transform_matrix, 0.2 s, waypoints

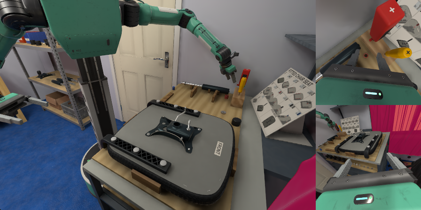R 291 -316 229, 63 73 -26, 76 -65 -1, 110. L 487 783 166, 22 48 -85, 91 -42 0, 54. Base. Camera 947 -195 523, -70 51 -51, 59 80 -1
right matrix: 0.180 0.757 0.629 0.291 0.195 -0.654 0.731 -0.316 0.964 -0.009 -0.265 0.229; gripper: 0.110
left matrix: 0.358 0.907 0.222 0.487 0.771 -0.421 0.478 0.783 0.527 0.000 -0.850 0.166; gripper: 0.054
base: 0.000 0.000 0.000

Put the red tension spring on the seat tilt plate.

right matrix: 0.180 0.756 0.629 0.292 0.193 -0.654 0.731 -0.316 0.964 -0.010 -0.264 0.229
left matrix: 0.382 0.894 0.234 0.486 0.757 -0.448 0.476 0.780 0.531 -0.005 -0.848 0.114
base: 0.000 0.000 0.001
